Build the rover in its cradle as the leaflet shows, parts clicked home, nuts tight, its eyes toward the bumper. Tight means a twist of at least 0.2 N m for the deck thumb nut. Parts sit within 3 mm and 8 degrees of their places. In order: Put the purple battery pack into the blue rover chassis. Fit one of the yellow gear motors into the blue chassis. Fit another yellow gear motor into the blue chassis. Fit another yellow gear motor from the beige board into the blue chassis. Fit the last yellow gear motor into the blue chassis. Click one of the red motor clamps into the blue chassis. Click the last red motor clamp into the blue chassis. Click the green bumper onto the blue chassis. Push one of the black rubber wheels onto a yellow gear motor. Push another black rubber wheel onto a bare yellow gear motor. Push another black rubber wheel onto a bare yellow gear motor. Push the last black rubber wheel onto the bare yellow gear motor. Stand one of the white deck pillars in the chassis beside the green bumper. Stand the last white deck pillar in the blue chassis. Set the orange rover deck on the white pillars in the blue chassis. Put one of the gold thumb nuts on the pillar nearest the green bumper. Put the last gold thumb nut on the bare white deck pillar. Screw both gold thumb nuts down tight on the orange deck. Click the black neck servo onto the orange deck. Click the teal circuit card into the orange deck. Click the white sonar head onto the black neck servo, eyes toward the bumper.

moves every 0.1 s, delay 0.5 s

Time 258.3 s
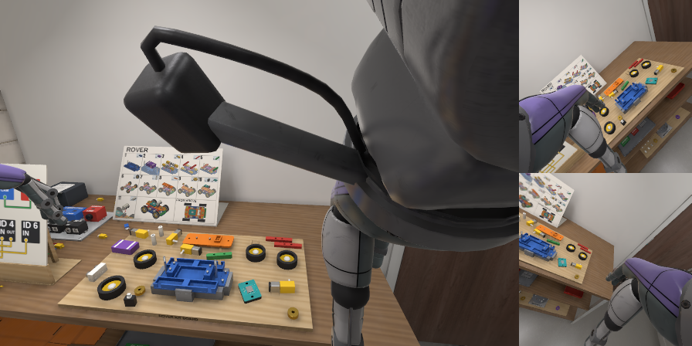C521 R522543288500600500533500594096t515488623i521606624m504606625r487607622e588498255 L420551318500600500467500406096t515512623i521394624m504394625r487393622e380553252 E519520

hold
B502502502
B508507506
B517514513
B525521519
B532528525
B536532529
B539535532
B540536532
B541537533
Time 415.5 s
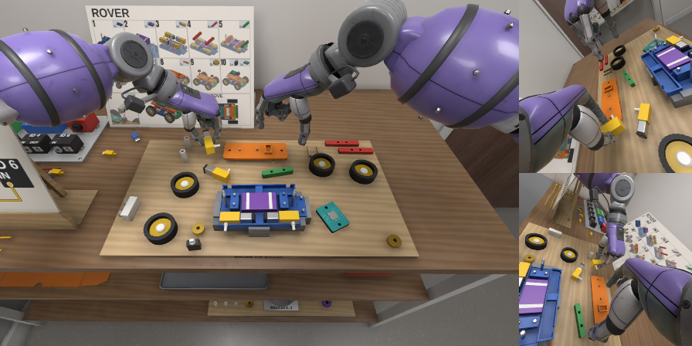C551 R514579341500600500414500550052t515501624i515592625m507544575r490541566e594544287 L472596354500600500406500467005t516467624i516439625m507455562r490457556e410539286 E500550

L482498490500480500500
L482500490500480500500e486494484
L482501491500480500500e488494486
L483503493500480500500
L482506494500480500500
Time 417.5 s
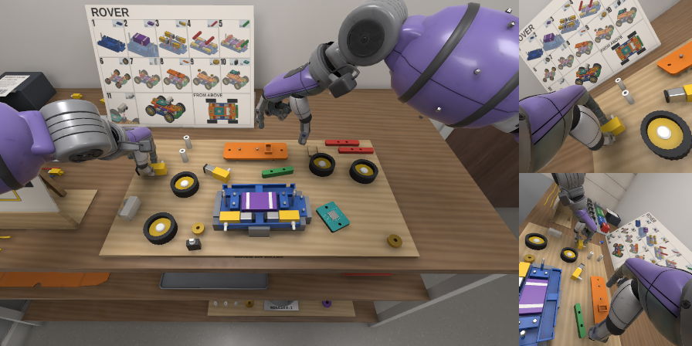C551 R514579341500600500414500550052t515501624i515592625m507544575r490541566e594544287 L441606340500600501509501400005t516467624i516439625m507455562r490457556e390537265 E500550

L500502500499500501500
L501503499
L501503499499501500500
L501503499
hold
hold
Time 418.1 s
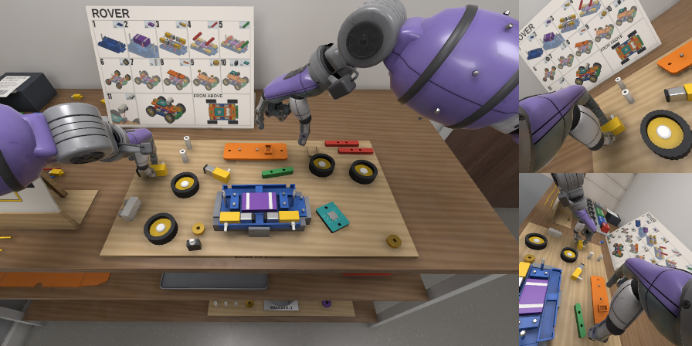C550 R514580341500600500414500550052t515501624i515592625m507544575r490541566e594544287 L441606339500600501509501400005t516467624i516439625m507455562r490457556e390538265 E500550

hold
R499495500495502502500 Lt501485495i502515495
R498490501490503505500 Lt500501500i500501500
R496486502486504507500 Li500499500
R496485502484504508500 Lt500501500i500499500
R496484502483504508500 Lt500501500i500498500
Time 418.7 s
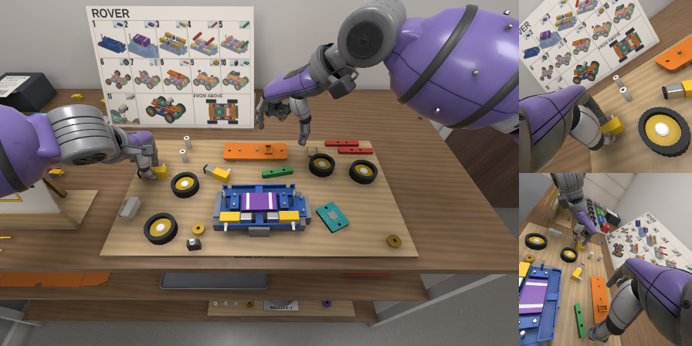C551 R514580341500600500414500550052t515501624i515592625m507544575r490541566e594544287 L442607339500600500508500400005t516467624i516439625m507455562r490457556e390538265 E500550

R496485502484504508500 L500499500t500502500i500498500
R496485502484504508500 L500498500t500507499i500493499m500501504r500501504
R497485502483504509500 L499496500t500505500i500495500r500501505
R498485502483505508500 L499494500m499501508r500501505
R497485502484505508500 L500491500500499500500m499501507r500501505
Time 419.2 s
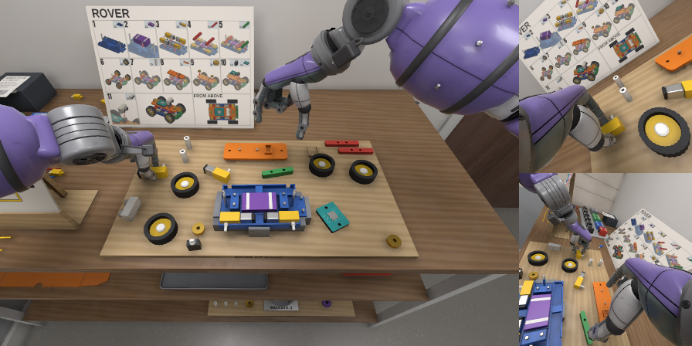C551 R512574341489597479417502555052t515501624i515592625m507544575r490541566e590543290 L442607339500600500508500400009t516469625i515437626m507455562r490457556e390538265 E500550

R497485502484504508500 L500489500m500502505r500501505
R497486502483504508500 L500489501500499500500m500501503
R498486502483504508500 L500490501m500500502
R497485501484504508500 L501492500
R498486501484505508500e495499503 L500495500m500499502
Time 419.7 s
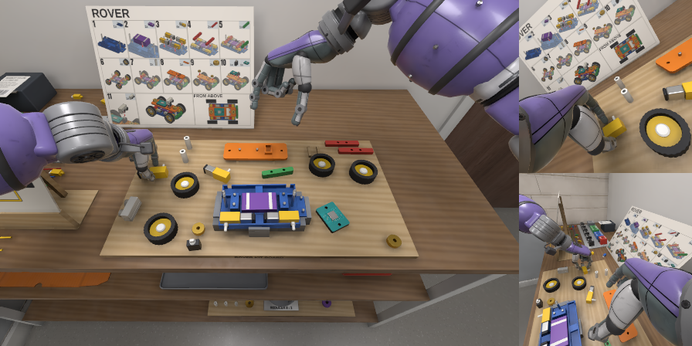C551 R510565341473584453421508560052t515501624i515592625m507544575r490541566e585543293 L442605339500600500508500400017t515475625i515431626m506456568r490459561e390537265 E500550

R497486501484505508500e496499502 L500498500
R498486501483504508500
R497486500483504508500
R497487500483504508500
R497487500484504508500
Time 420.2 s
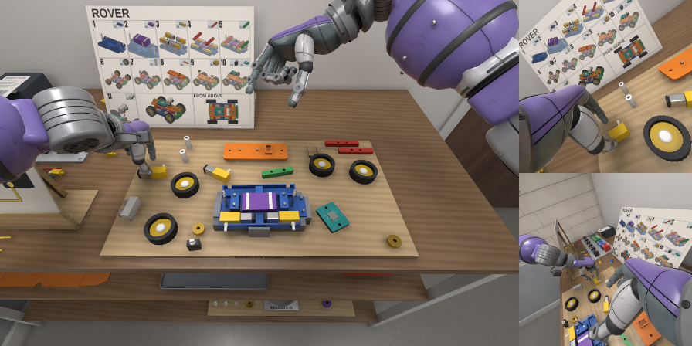C551 R508557341459564435423514562052t515501624i515592625m507544575r490541566e581543295 L442601339500600500509500400016t515475625i515431626m506457573r490460565e389536265 E500550

R497487500484505508500
R497486500483505509500
R497487500483504509500
R496488500483504508500
R494492499484504508500
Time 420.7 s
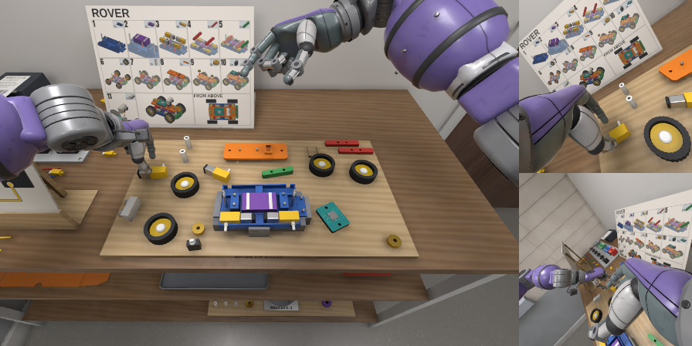C551 R506549340446536424426522563052t515501624i515592625m507544575r490541566e578544296 L442600339499600500509500400017t515475625i515431626m506457574r490460566e389536264 E500550

R493496498484504508500
R493502499486504507500e505514493
R493505499489503505500
R495505499494502503500
hold
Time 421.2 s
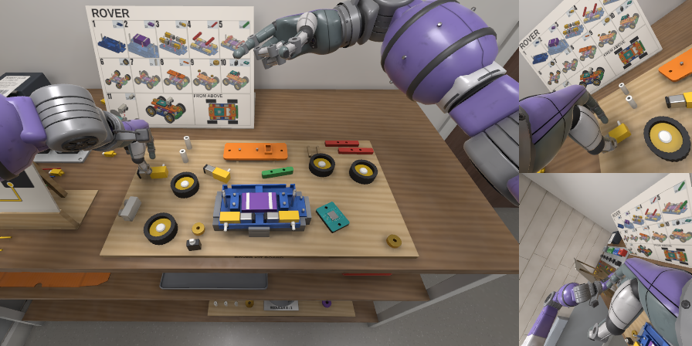C551 R503540340436500423427531560052t515501624i515592625m507544575r490541566e578550294 L442600339499600500509500400017t515475625i515431626m506457574r490459566e389536264 E500550

hold
hold
L500507500500499500500
L500515500500498500500t500496500i500504500
L500518500t500494500i500507500
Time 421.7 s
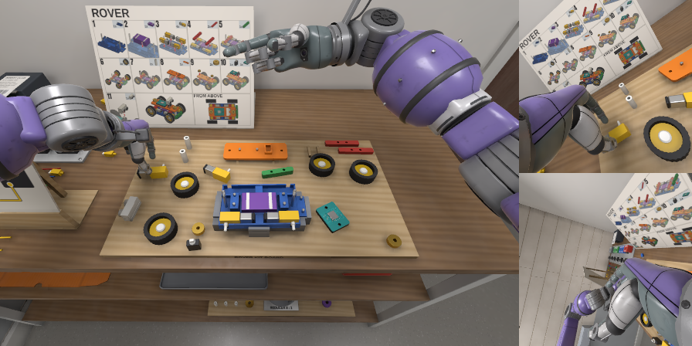C551 R500540340433480428427535558052t515501624i515592625m507544575r490541566e579555292 L442600339499600500509500400017t515475625i515431626m506457574r490459566e389536264 E500550

L500515500t500494500
L500509500t499494500i500507500
Lt499494500i500507500
Lt500495498i501506498
Lt502484495i503516494m500500498r500500498
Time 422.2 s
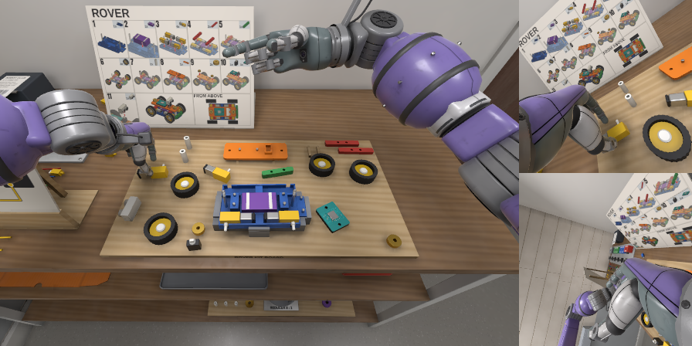C550 R500540340433480428427535558052t515501624i515592625m507544575r490541566e579555292 L442604339499600500511500401014t516474625i516433626m506457574r490459566e390538265 E500550

Lt503474489i505525488m500500497r500500497
Lt504471488i505527487
R498500500 L500498499t503471488i505528488m500500497r500500497
R485501503 L501490499500503501500i505528487m500500497r500500497
R473503504 L503481499500507503500m500500497e498488499
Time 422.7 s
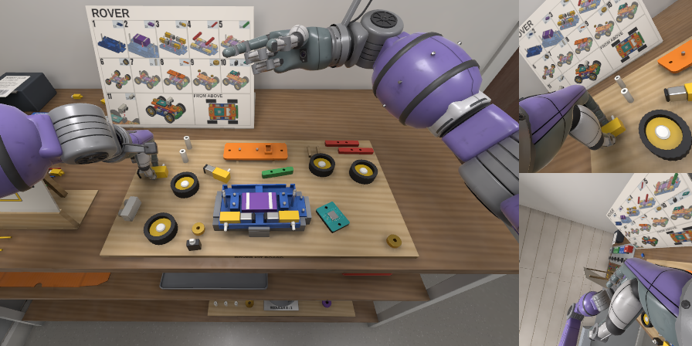C550 R500540340433480428427535558052t515501624i515592625m507544575r490541566e579555292 L442607339499600500511500401006t515469625i515439626m506457574r490459566e390539265 E500550

R469505501 L505479499499512505500m500500497r500500497
R475507497 L508482498499516507500
R486506497 L509485497499518508500t505472489m500500497r500499497
R495502499 L509486497499518509500
L509486497498518509500m500500497
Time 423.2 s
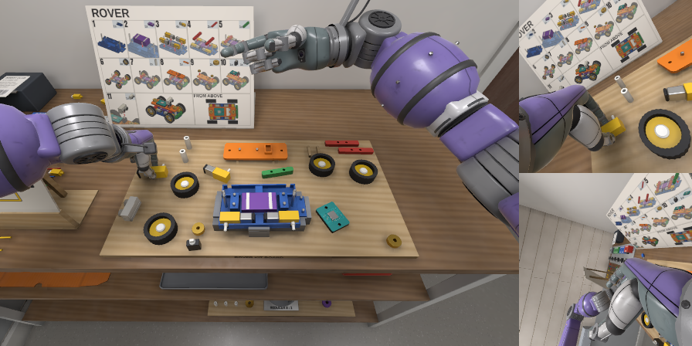C550 R496540341434480428427535558052t515501624i515592625m507544575r490541566e575555294 L442604339498600500508500400004t515467624i517440626m506456570r490459561e390537265 E500550

L509486497498518508500t505472488m500500497r500499499
L508485497499519508500
L508485497500519508500
L508485497501518509500m500499499r499499499
L507486497503517509500e501489501
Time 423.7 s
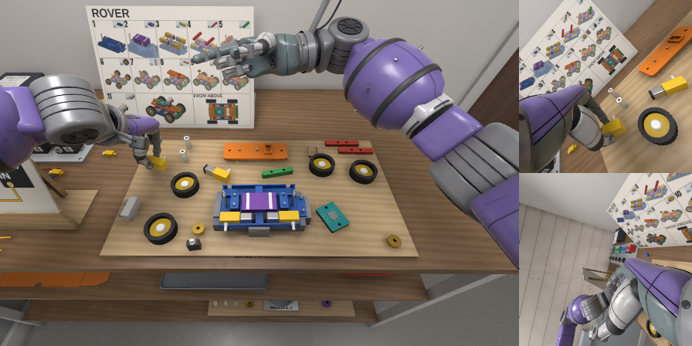C550 R487543340434480428426535558052t515501624i515592625m507544575r490541566e571557294 L445597338486599500482498402004t515467624i517440626m506456566r490459557e390533266 E500550

L507485497504517508500
L506485496505517508500
L506486496505517508500
L505485496506518509500
L505485496506517508500
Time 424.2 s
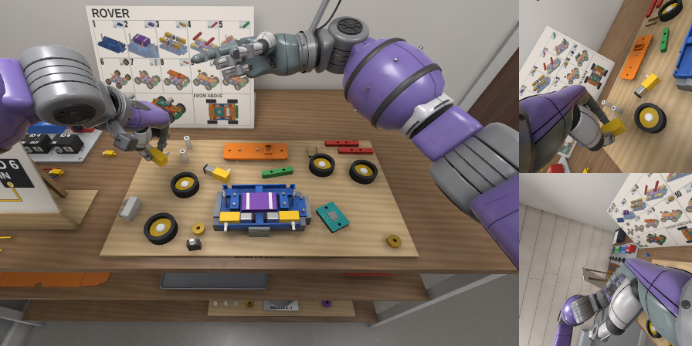C551 R487543340433480428427535558052t515501624i515592625m507544575r490541566e572557294 L449588337471595508449492414004t515467624i517440626m507456563r490457556e391528267 E500550

L505486496506517508500
L506486497506517508500t506472489
L505486497506517508500
L505485496506517508500
L505485496505517508500
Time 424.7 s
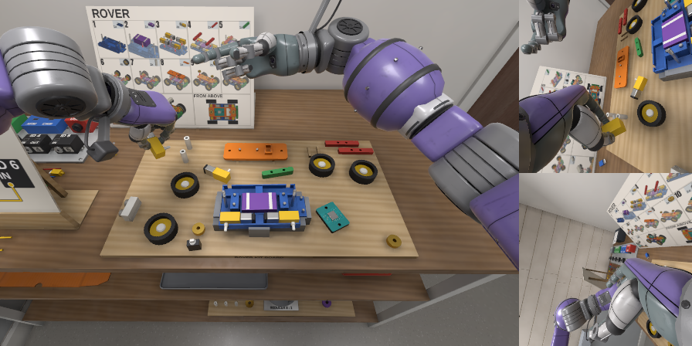C551 R487543340433480428427535558052t515501624i515592625m507544575r490541566e571557294 L452580335462588528426489433005t515467624i517440626m507455562r489457555e390525265 E500550

L505486496505517509500e498493495
L504485497506517509500e496492493
L504486497506517508500e497493493
L504486497506516507500
L503492498503510505500
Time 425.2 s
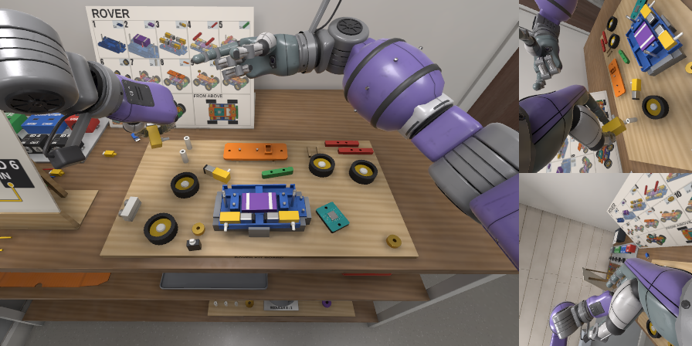C551 R487543340433480428427535558052t515501624i515592625m507544575r490541566e571557294 L454573334462579547412484455005t517467624i517440626m507455562r489457555e389523263 E500550

L501496499501504502500
L500500500
hold
L500500500501501501500
L501494499503507503500
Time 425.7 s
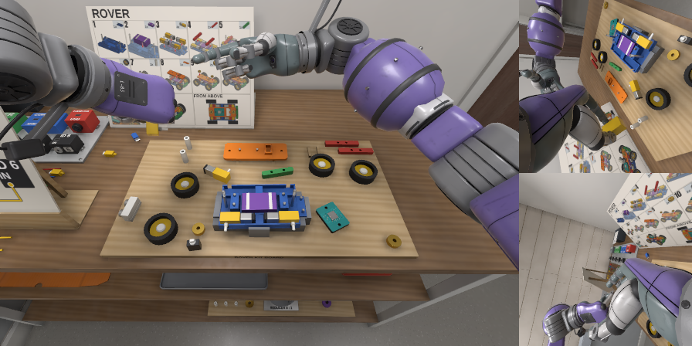C550 R487543340433480428427535558052t515501624i515592625m507544575r490541566e572557294 L457565333468568566405474481005t518467625i517440626m507455562r489457555e387520260 E500550

L503489497504513506500
L504486497506516508500
L504485497506517509500
L504485497506518509500
L503486497506518508500
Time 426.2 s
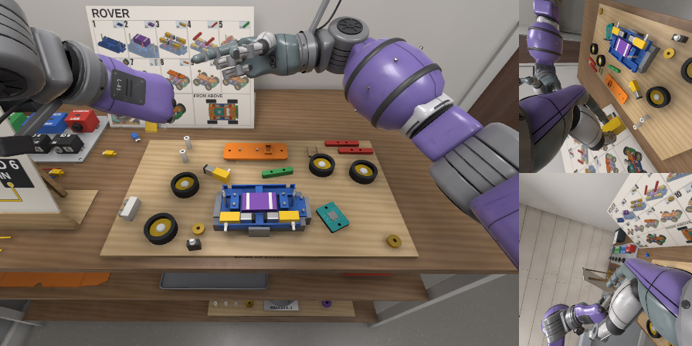C551 R487543340433480428427535558052t515501624i515592625m507544575r490541566e572557294 L457564333469566568405472484005t518467625i517440626m507455562r489457555e387520259 E500550

L503486498506517508500
L503486498506517508500
L504485498506517508500
L503485498506517508500
L503485498506517509500
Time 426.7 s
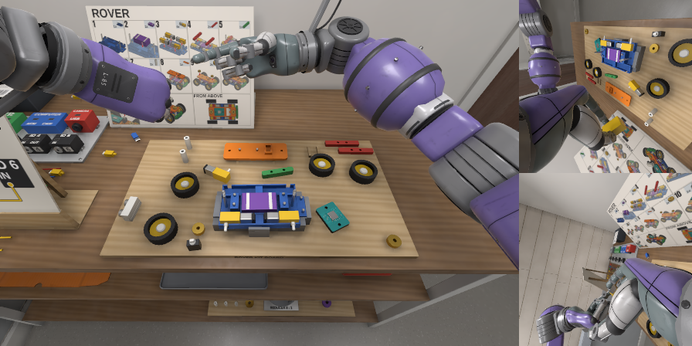C551 R488543340433480428427535558052t515501624i515592625m507544575r490541566e571557294 L460556332484554582410458510005t518467625i517440626m507455562r489457555e385518256 E500550

L503486498506517509500t502472488e500495498
L503486498506517508500e501493498
L503485498506517508500
L503485499506517508500
L503486499506517509500
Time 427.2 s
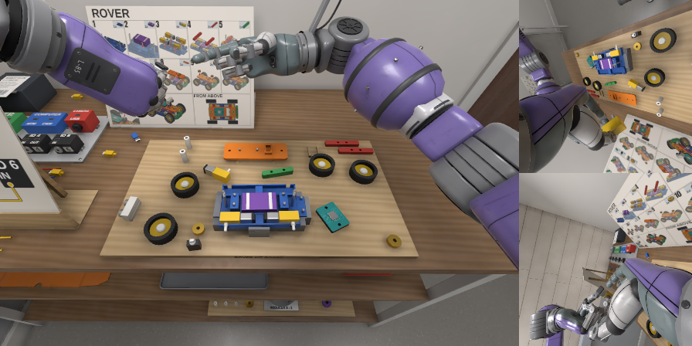C551 R487543340433480428427535558052t515501624i515592625m507544575r490541566e572557294 L462548331504544590423443531005t518467625i517440626m507455562r489457555e385517254 E500550

L504487499506517509500
L504488499507517508500
L505493498507517507500
L506497498508517506500
L508502497509517505500
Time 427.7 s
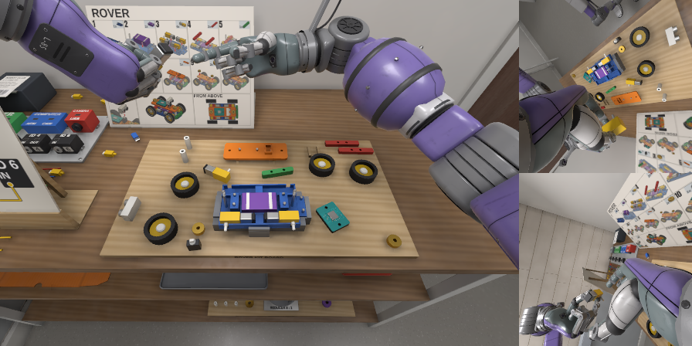C550 R488542340433480428427535558052t515501624i515592625m507544575r490541566e572557294 L465540330526536590445429544005t517467624i517440626m507455562r489457555e385515254 E500550

L509506497511516505500
L510509497511516504500
L511509498510515503500
L513508505506510502500e504500508
L515507511504506501500e509494514
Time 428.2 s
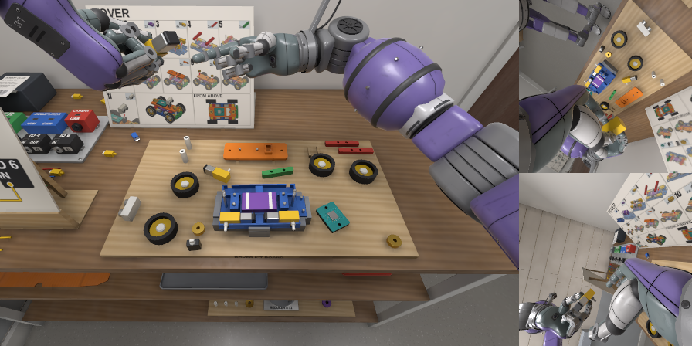C551 R487542340433480428427535558052t515501624i515592625m507544575r490541566e572557294 L468536329548529582470417547005t517467624i517440626m507455562r489457555e386515255 E500550

L511504509e507496511
hold
hold
hold
R504496497505499498500
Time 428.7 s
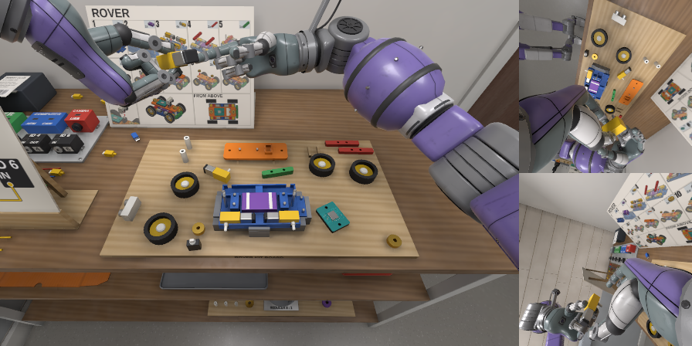C550 R487542340433480428427535558052t515501624i515592625m507544575r490541566e572557294 L475539329566520573485409539005t517467624i517440626m507455562r489457555e387516258 E500550

R508492494511497495500
R509494493515495493500
R508500493517495492500
R506506495517495492500
R505510496517495492500e504488501 L500499502499499500500
